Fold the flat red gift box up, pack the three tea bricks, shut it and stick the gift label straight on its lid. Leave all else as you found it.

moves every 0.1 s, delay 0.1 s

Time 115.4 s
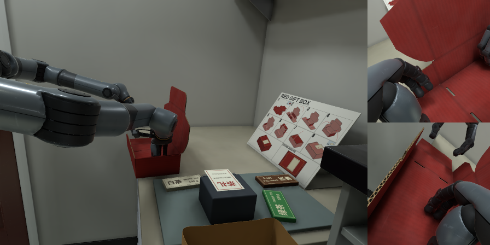C516 R480599454501600500486500599064t517506624i527587625m506587625r484587621e450528352 L457583509510594468401507490063t517494624i527414624m506414625r484413621e340523517

Rt501508500i500495500m500497500 L529494532480500513500
Rt501513500i500494500m500497500 L537500521481499514500
Rt501513500 L537507509483498514500
Rt501512500m500498500 L536517493487497512500
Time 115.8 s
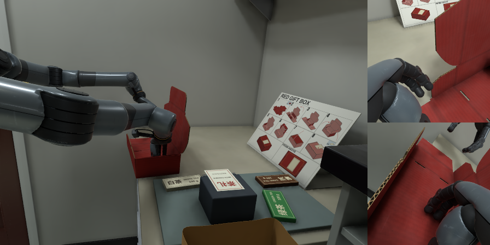C516 R479599454501600500486500599065t516505624i527585625m506585624r484587621e450528353 L464579522494583444401487492063t517494624i527414624m506414625r484413621e361531514

Rt501509500i500497500m500499500 L533523484491497510500
Rt501507500i500498500 L521517488495498506500
Rt501505500i500499500m500500501
L502503502
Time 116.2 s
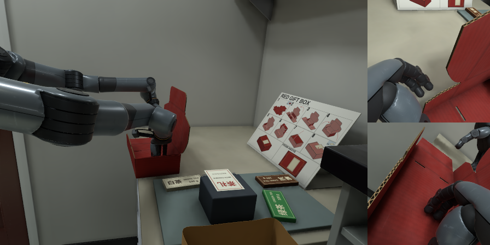C516 R480599454501600500486501599063t517506624i527585625m506585624r484587621e450528353 L476585516484572432404472493063t517494624i527414624m506414625r484413621e384533505

Rt500504500m500501500
Rt500503500i500500501
hold
Ri500501500
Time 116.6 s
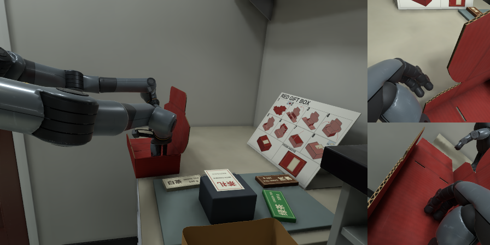C516 R480599454501600500486500599063t517505623i527585625m506585624r484587621e450528353 L476586516485572432404472492063t517494624i527414624m506414625r484413621e384533505

Rt500503500 L503502502
L504503502
R500513498t500502501
L502503501
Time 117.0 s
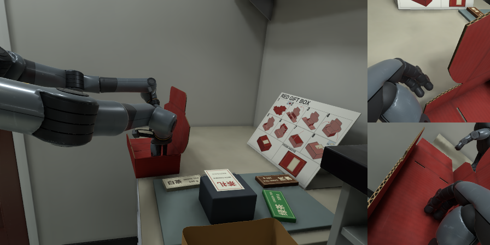C516 R480599454501600500486500599064t517505623i527585625m506586624r484587621e450528353 L476586517485572432404472492063t517494624i527414624m506414625r484413621e385533504

hold
Rt500502500
L500502501
L492502496500501500500
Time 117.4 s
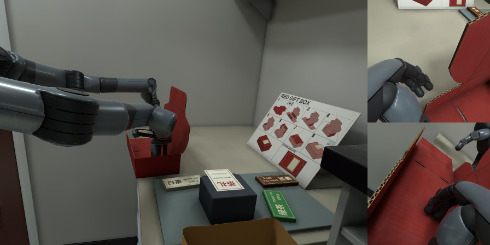C516 R480599454501600499486501599064t517506624i527585625m506586624r484587621e450528353 L476586517485572432404472492063t517494624i527414624m506414625r484413621e385533504

L483502492501501498500
L478502490503500497500
L477503489505498497500e451498517
L480504485507498496500e453493514
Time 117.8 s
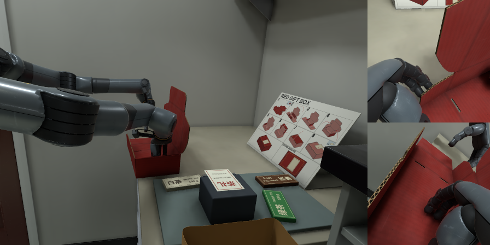C516 R480599454501600500486500599064t517505623i527585625m506586624r484587621e450528353 L470586514486574434403475492064t517494624i527413624m506414625r484413621e371535510

R500513498500500501500 L482505481509499496500
L487506477510499496500i500502501
L491506475511499495500i500503501
L496506474511498495500
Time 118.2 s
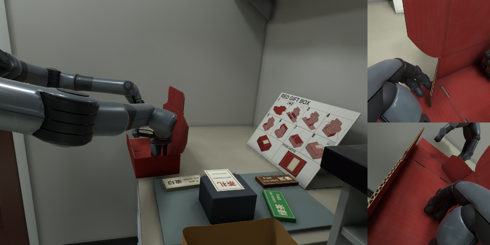C516 R480599454501600500487500599064t516505623i527585625m506586624r484587621e450528353 L462587507494583445402483486064t517494624i527412624m506414625r484413621e354532515

L501506474510498496500
L506507475510498496500
L510507476510497496500
L514507477510497496500
